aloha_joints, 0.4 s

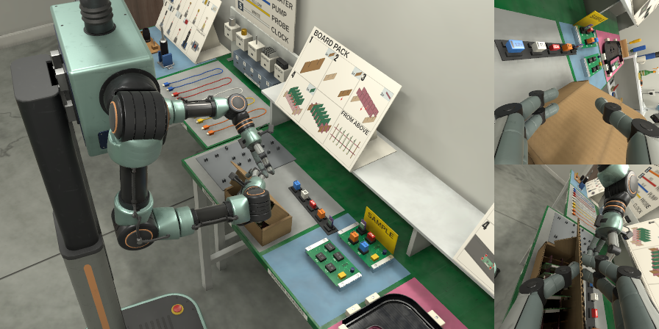R joints -14 -4 100 58 -75 -45, 390 -19 196, 23 85 -47, 74 17 65, 0, tips 0 -3 143, 12 12 144, -12 11 146. L joints 7 1 73 57 -73 68, 490 59 142, 19 -79 -58, -22 -61 76, 50, tips 0 34 145, 12 -33 147, -12 -33 147. Torso joints 909. Base. Camera -52 -1138 1341, 27 69 -67, 93 -37 0
[0.126, 0.013, 1.268, 0.987, -1.282, 1.188, 0.40, 0.000, 0.034, 0.145, 0.012, -0.033, 0.147, -0.012, -0.033, 0.147, -0.243, -0.066, 1.741, 1.015, -1.312, -0.783, 0.00, 0.000, -0.003, 0.143, 0.012, 0.012, 0.144, -0.012, 0.011, 0.146, 0.909, 0.000, 0.000, 0.000]

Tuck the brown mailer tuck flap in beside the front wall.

[0.371, -0.055, 0.786, 1.007, -1.251, 1.058, 0.40, 0.000, 0.035, 0.145, 0.012, -0.033, 0.146, -0.012, -0.034, 0.146, -0.243, -0.064, 1.740, 1.017, -1.313, -0.783, 0.00, 0.000, 0.014, 0.132, 0.012, -0.001, 0.139, -0.012, -0.007, 0.138, 0.909, 0.000, 0.000, 0.000]
